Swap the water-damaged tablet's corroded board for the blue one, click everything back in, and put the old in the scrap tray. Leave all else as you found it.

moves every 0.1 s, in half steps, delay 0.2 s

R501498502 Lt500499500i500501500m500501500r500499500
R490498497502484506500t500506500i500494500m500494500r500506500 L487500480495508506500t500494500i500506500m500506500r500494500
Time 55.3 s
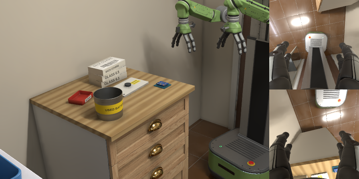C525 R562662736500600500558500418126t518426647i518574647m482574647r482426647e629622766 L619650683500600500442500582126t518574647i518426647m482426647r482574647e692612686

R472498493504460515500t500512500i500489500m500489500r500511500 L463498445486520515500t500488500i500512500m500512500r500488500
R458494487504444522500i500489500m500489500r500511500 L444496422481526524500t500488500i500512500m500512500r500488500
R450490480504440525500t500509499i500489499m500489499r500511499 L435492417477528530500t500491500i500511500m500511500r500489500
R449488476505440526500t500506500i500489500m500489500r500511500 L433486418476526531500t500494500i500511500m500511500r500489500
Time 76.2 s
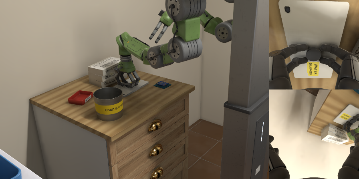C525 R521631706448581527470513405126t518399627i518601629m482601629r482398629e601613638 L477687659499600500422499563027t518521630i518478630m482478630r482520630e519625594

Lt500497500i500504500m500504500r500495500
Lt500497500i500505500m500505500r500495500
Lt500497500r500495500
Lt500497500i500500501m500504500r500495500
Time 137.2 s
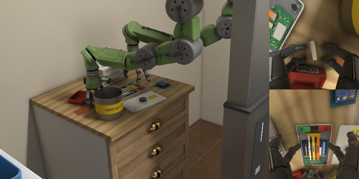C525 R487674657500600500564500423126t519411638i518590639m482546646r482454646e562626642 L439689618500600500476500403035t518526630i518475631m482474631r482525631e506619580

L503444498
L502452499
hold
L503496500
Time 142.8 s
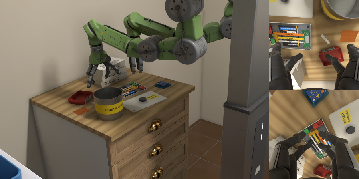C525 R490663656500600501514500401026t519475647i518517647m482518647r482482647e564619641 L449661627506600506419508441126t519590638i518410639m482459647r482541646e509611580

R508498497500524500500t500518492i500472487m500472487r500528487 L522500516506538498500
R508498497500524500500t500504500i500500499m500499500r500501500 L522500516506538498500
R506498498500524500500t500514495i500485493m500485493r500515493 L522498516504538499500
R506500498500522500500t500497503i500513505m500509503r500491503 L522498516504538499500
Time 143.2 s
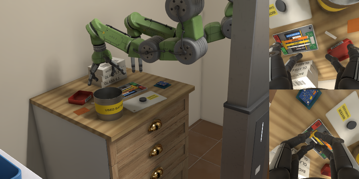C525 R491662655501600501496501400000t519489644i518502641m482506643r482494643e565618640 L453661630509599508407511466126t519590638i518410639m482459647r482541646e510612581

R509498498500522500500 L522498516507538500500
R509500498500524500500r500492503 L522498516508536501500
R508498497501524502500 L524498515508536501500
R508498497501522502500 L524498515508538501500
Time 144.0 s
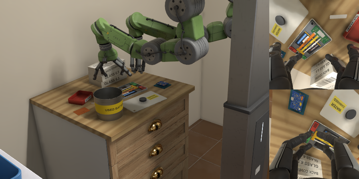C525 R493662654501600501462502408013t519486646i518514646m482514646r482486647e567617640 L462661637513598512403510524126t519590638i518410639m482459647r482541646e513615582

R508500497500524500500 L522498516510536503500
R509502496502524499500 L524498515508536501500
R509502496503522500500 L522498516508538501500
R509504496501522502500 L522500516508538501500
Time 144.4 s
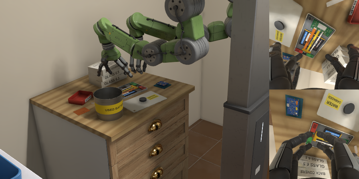C525 R494663654502600501448502415013t519485646i518514646m482514646r482486647e568616639 L466661640515598515412507546126t519590638i518410639m482459647r482541646e514616582

R509508498500524500500 L523500518508538501500
R507510500500524500500 L522504516508536501500
R506512498500524500500 L521514514508536501500
R506514498500522500500 L514538509506526501500
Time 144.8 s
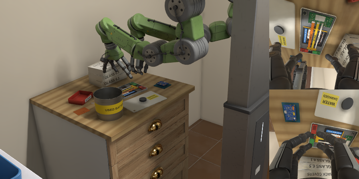C525 R496664653502600502435503424013t519485646i518514646m482514646r482486647e569617639 L470661644519597516428503569126t519590638i518410639m482459647r482541646e514618583

R505516496500522500500 L508560504504514502500
R504520499500518500500 L504586499503504500500
R504522499501512502500e502518499 L502598499e504526495
R504530499 L502578499
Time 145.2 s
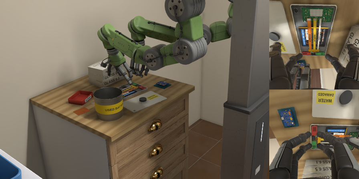C525 R496669653502600502423503436013t519485646i518514646m482514646r482486647e570617639 L472676645521596516437501578126t519590638i518410639m482459647r482541646e515624583

R503538498 L502546499
R502550499 L503524500
R503556500 L504518499
R503540500 L504516499r500501500
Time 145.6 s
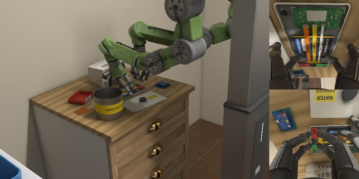C525 R496676653502600502422503437013t519485646i518514646m482515646r482486647e571622639 L472685645521596516437500578126t519590638i518410639m482459647r482540646e516627582

R500516500 L503522498
L503530498m500502501r500503501
R501500502 L505534496m500503502
L505536496m500506503r500506503
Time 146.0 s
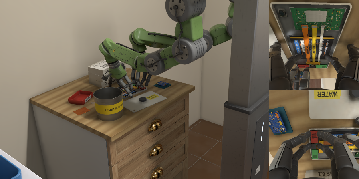C525 R497681653501600502423503437013t519485646i518514646m482515646r482486647e571624639 L471685646521596518437499578126t519590638i518410639m482456645r482539646e515627583

Lm500508504r500507503
Lm500511505
hold
hold
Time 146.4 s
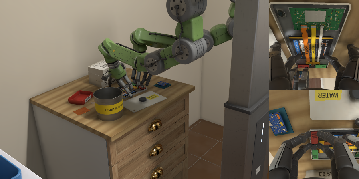C525 R497681652501600502422502437013t519485646i518514646m482515646r482486647e571624639 L471685646521596518437500578126t519590638i518410639m482457647r482539647e514627583

hold
R494502505
R491504504
R489504506
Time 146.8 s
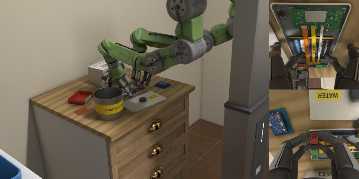C525 R497681652501600502423502437013t519485646i518514646m482515646r482486647e571624639 L471685646522596517437500578126t519590638i518410639m482458648r482539647e514626584

hold
hold
hold
R496506505499500498500
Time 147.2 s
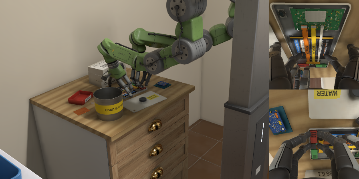C525 R496681653501600502422503437013t519485646i518514646m482515646r482486647e570624639 L471685646522596517437501578126t519590638i518410639m482457648r482539647e514626584

R496510505
R496512505
R495510504
R497510502499500498500
R497512502
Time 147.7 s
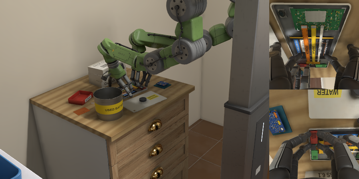C525 R496683653502600502422503437013t519485646i518514646m482515646r482486647e570624639 L471685646522596517437501578126t519590638i518410639m482457648r482539647e514626584

R498512504
R498514504
R497518502
R497522502
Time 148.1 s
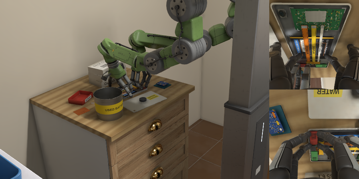C525 R496684653502600502423503437013t519486646i518514646m482514646r482486647e569624639 L471685645522596517437501578126t519590638i518410639m482458648r482539647e514626584

R497524502
R498528504t500503499i500493497m500493498r500507497
Rt500511496i500482492m500483493r500518492 Lm500500498r500501499
Rt500518492i500472485m500473486r500528485 Lm500499496r500501497
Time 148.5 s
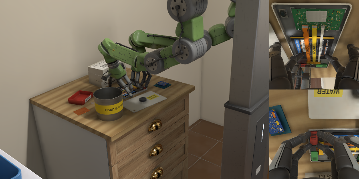C525 R496684653503600502423503437013t519485645i518514646m482514646r482486646e569624639 L472685645522596517437500578126t519590638i518410639m482459648r482541648e514626584

Rt500522489i500466479m500466479r500537478 Lm500497496r500501497
R498526504497500500500t500516492i500473485m500473485r500530484 Lm500500497
Ri500473486m500474486r500530485 Lm500501501r500502502
Rt500515493i500474486r500529485 Li500502500m500505505r500500504
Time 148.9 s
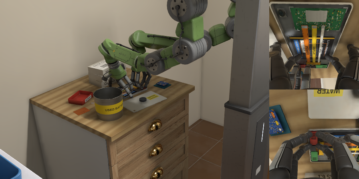C525 R496684653502600502423503437007t519489644i518511645m482512645r482486646e569624639 L472686646521596518437499578126t519590638i518410639m482457643r482541643e514627583

Rt500519490i500469482m500469482r500534481
Rt500528482i500458469m500458469r500545467 Li500501501m500503505
Rt500530481i500456467m500457467r500547465 Li500499500m500507505r500501504
Ri500456466m500456466 Lm500510505
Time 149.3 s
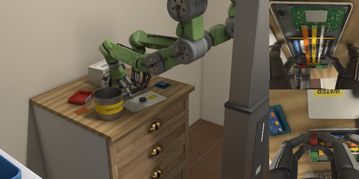C525 R496684653502600502423503437007t519489644i518511645m482512645r482486646e569624639 L472685645521596518437499577126t519590638i518411639m482458645r482541646e515627583

Rt500514491 Lm500511505r500501504
Lm500512505r500503503
Lm500511503r500503501
hold
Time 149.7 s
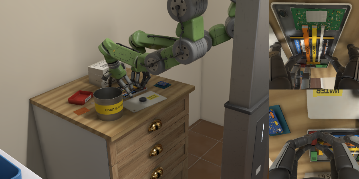C525 R496684653502600503422503437000t519503638i518510645m482510645r482485646e569625639 L472685645521596518437499578126t519590638i518410639m482459648r482540648e514627583

R499522506
R499516506
R499510506t499509493i500462473m500462472r500545470
R499504506t500503497i500469481m500468480r500538478
